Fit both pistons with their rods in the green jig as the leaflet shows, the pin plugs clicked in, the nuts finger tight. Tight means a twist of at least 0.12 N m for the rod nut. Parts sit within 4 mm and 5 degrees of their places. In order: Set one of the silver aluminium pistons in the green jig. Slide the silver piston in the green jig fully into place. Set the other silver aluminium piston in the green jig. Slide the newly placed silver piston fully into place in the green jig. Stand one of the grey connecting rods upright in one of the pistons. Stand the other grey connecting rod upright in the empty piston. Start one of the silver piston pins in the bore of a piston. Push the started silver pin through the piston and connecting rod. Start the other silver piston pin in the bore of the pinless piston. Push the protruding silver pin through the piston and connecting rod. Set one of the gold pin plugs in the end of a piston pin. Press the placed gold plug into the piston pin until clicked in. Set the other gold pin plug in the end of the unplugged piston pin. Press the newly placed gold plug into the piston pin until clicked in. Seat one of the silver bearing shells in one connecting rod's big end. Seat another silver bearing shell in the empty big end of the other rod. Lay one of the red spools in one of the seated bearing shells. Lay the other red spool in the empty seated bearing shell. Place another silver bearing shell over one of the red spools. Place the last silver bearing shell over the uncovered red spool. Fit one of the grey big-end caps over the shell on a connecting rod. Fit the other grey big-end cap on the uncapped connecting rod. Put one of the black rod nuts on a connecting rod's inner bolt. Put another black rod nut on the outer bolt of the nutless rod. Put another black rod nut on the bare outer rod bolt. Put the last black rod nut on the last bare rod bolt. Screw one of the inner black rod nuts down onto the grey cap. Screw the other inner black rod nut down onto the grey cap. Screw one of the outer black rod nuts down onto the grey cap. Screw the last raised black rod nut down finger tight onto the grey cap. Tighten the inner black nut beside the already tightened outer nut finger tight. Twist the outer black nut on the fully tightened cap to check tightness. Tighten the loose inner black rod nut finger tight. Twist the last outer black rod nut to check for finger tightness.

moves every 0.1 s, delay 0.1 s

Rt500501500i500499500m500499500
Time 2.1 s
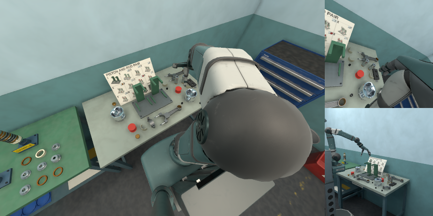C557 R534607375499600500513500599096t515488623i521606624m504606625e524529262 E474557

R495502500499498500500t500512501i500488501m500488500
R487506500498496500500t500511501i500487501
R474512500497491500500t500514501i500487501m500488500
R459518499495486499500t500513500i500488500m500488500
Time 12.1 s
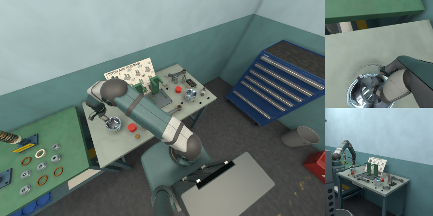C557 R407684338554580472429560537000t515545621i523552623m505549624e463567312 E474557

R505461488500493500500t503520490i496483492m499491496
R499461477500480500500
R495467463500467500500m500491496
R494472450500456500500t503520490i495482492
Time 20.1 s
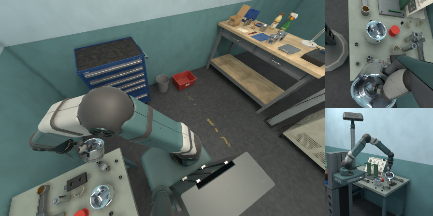C557 R405652286521580557473560425000t514547621i520553625m504546625e474546278 E474557

B500500561
B500500569
B500500575
B500500580
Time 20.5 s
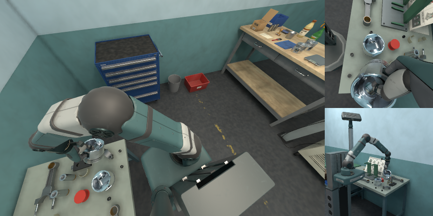C557 R405652285521580557473560425000t514547621i520553625m504546625e473546277 E474557

B500500582
R501497499 B500500582
B500500579
B500500575
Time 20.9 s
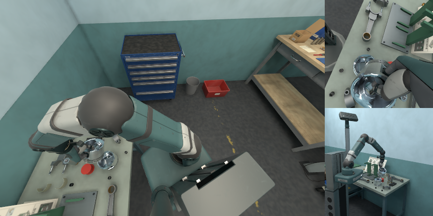C557 R405652285521580557473560425000t514547621i520553625m504546625e473546277 E474557

B500500569
B500500560
B500500549
B500500538
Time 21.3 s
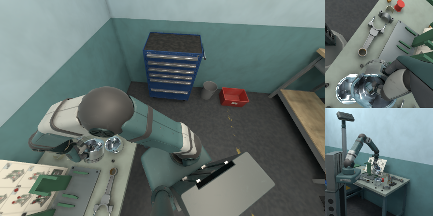C557 R405652285521580557473560425000t514547621i520553625m504546625e474546278 E474557

R500497501 B500500525
B500500512
R501497501
R501498501
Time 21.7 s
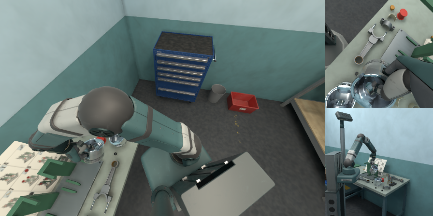C557 R405652286521580557473560425000t514547621i520553625m504546625e474546279 E474557

hold
hold
Ri499477489
hold
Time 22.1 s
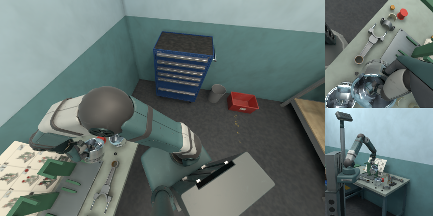C557 R405652286521580557473560425000t514547621i520553625m504546625e474546279 E474557

hold
E505500
E523499
Ri499477488 E552498
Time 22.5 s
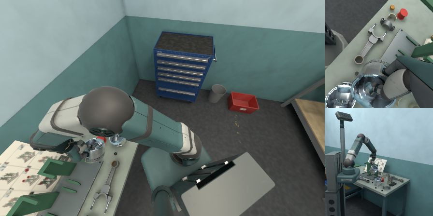C557 R406652288522580556471560426000t514547621i521552625m504546625e475546280 E475557

E587497
E618497
E641496
Rt504522488i499479489 E652496
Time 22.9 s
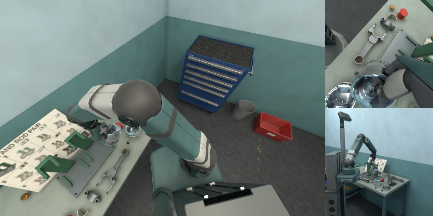C556 R436652321543580543444560443000t514546621i520552625m504546625e496546286 E499556

Rt504521488 E651496
Ri500479490m501490495 E635496
Rt503520488 E609497
Rt503520487i500481490m500491495 E573498
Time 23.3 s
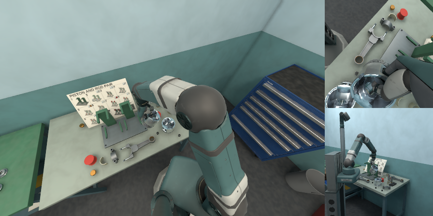C555 R496652342559580512422560484000t515546621i519553625m505546625e526546279 E532555

Rt503520487i502482491m500492495
Rt502520487m498492495
Rt502520487i502485492
Rm497493496
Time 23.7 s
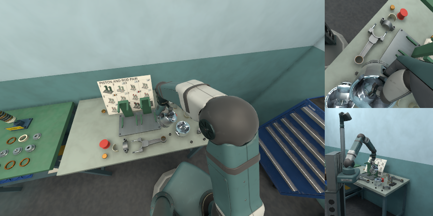C555 R510652341560580504420560495000t515541621i517548624m506543623e532546275 E540555

Rt502522487i503489494
Rt502521487i503490494m497494496
Rt501519488
R496498499500497500500t500519489
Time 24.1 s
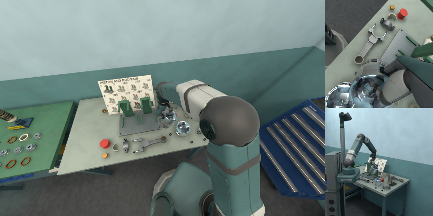C555 R511652341560580504420560495000t518544618i526548623m507544624e532546275 E540555

R489500499500492500500t500519491
R478503498500485500500t500520491i494488494m497493496
R467506498500477500500t501521491
R456509498500469500500t501521491i496484493
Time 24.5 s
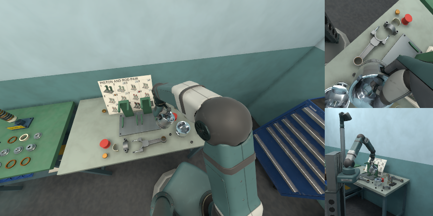C555 R503654342558580515423560479000t517544619i518551624m507544624e528548276 E540555

R448513498500463501500t502522490i501482491
R443514498500460501500t502524489i502482491
R442514497500459501500t502524489
R442513498500459501500i499480490
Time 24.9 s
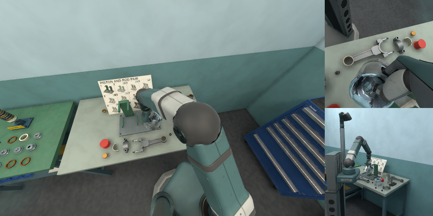C555 R480661342542580543445560442000t517545621i520552625m507545625e516555278 E540555

R443514499500460501500
R443514500500461501500
R444514500500462501500t502523489i498478490m498491495
R445513501501464501500i498478489
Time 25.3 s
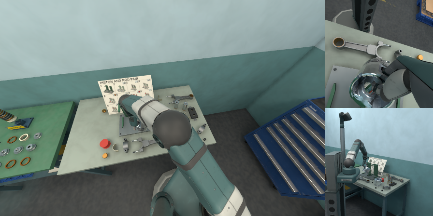C555 R455668343513580558484560422000t517546621i521553626m507546625e504567279 E540555

R448512501500466501500m498491494
R456511506500472501500
R467510512500481501500
R481507517500490501500
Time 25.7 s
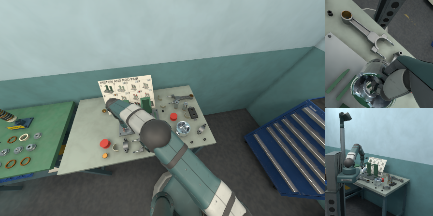C555 R436674346489580559515560421000t516547621i522553626m505545624e495582281 E540555

R491504518500497501500
R498501513
hold
hold
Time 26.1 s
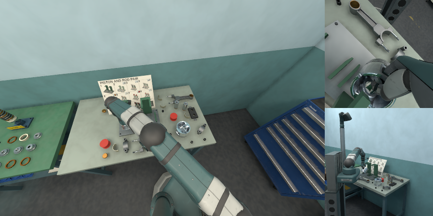C555 R433676351487580559517560422000t516547621i522553626m505545624e493591284 E540555

hold
Ri497477488
hold
hold
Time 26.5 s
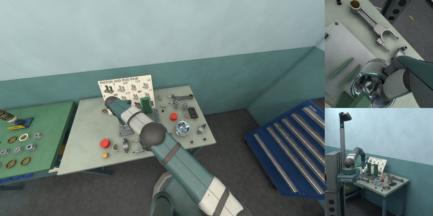C555 R433676351487580559517560422000t516547621i521553626m505545624e493590284 E540555

hold
R501500502
R501504505
R502507503500500501500m500492495
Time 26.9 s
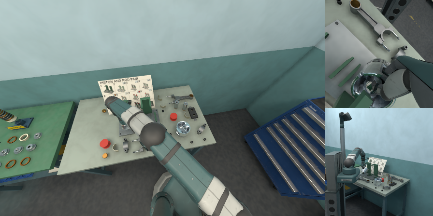C555 R433677353487580559517560422000t516547621i521553626m505545624e493593284 E540555

R502507499501500502500
R503505491503500503500
R504504484504500505500m499492496
R505504481504500505500m498493496
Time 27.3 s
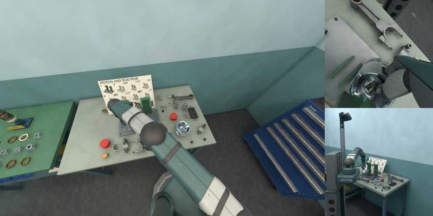C555 R434681350484576562514564425000t517547621i521553626m506546624e494587283 E540555

R505507481504501505500
R504510482504501505500m500492495
R504511482504500506500m502491495
R503512484504500505500m502492495
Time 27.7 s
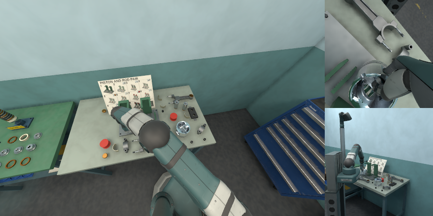C555 R435685344478570568508570429000t515547621i521552625m505544623e495577279 E540555

R502512487503500505500m500493496
R501512489503501505500
R501512491502501504500
R501508494t503523488
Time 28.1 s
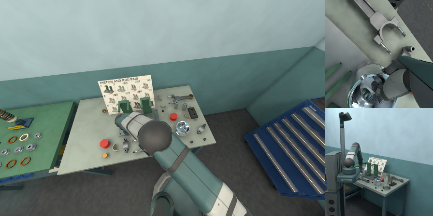C555 R436688340474565571502574433000t516546621i521553625m506543623e496574278 E540555

R500504498500500500500
hold
hold
R500502498502500503500t502518492i499483492m499495497
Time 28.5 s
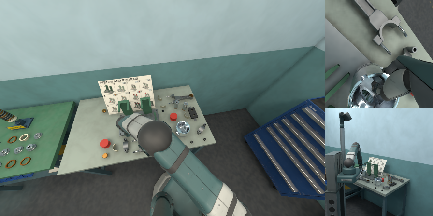C555 R437690339473564572501575434000t517546621i521553625m506543623e496574277 E540555

R501504497505501507500t500506498i500494498m500498499
R502505496507501509500t500499500i501501500m500501500
R503505494507501509500t500497500i501503500m501504501
R504502495506501508500t499496500i500505500m501506501
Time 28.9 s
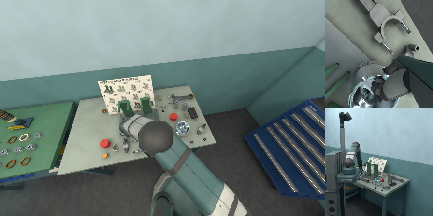C555 R437690338467554578492580441000t517543622i521555626m506543623e497571276 E540555

R504499496504502506500t498479502i500516500m502524503
R504497498503502504500t497467502i500520500m501526503
R504496499503501504500t497470501m499525502
R504496499503501504500t499489501i500512500m498513500
